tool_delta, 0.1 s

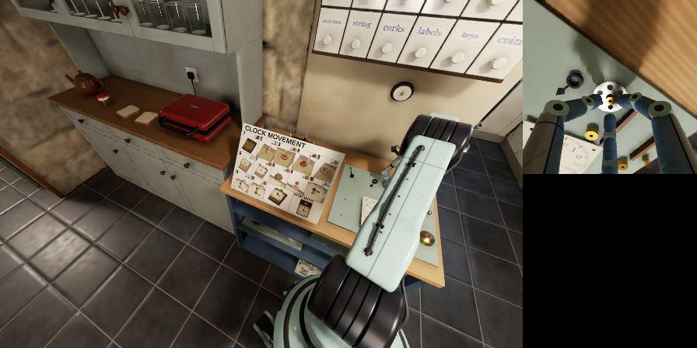R 590 686 560, -1 100 -1, 93 1 -37, 26, tips 0 -21 146, 18 11 146, -18 11 147. Base. Camera 1529, 0 75 66, 100 0 0

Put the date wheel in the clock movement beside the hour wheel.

R500500514500500500499t500500500i499500500m500501500 B500500500
